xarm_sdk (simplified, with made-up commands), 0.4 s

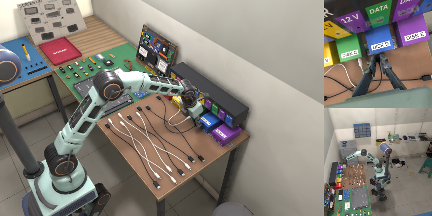R 678 -87 52, 33 1 -95, 1 -100 0, 16. Base. Camera -32 -771 1082, 42 59 -69, 80 -59 -1
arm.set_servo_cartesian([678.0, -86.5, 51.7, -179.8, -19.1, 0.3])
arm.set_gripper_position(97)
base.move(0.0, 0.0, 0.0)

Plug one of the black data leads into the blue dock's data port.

arm.set_servo_cartesian([690.2, -87.0, 51.7, -180.0, -20.1, 0.3])
arm.set_gripper_position(3)
base.move(0.2, 0.0, 0.0)
